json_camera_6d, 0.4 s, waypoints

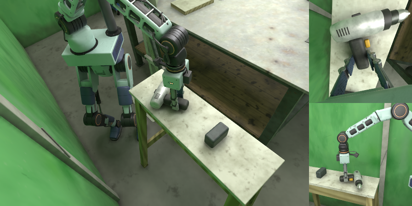R 93 -9 785, 13 60 79, 42 -75 51, 41. Camera 1541, -14 -61 -78
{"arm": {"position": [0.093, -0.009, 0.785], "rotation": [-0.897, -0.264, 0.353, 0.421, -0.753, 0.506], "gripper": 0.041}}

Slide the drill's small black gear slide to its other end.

{"arm": {"position": [0.104, -0.017, 0.789], "rotation": [-0.968, -0.094, 0.233, 0.214, -0.792, 0.572], "gripper": 0.030}}
